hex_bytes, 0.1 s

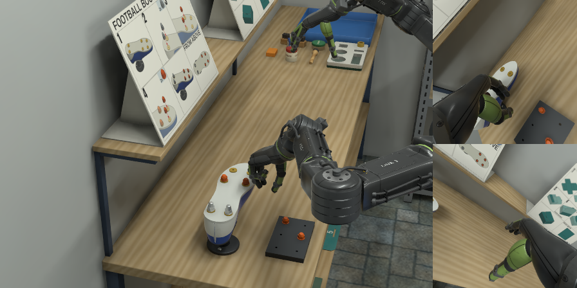R 273 713 1780, 0 100 0, -92 0 39, 96, tips 15 -12 123, 21 106 124, 4 106 125, -13 107 122, -28 104 102. L 128 928 1423, -1 100 0, 76 0 -65, 24, tips 15 -27 124, 24 -66 125, 6 -66 126, -10 -40 66, -21 -39 59. Base. Camera 1074, 0 49 87, 100 0 0

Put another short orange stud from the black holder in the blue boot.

80080080080080080000080080080080080080080080080080080080080080080080883F82E80480171EBEF800800800800800800800800800800800800800800800800800800
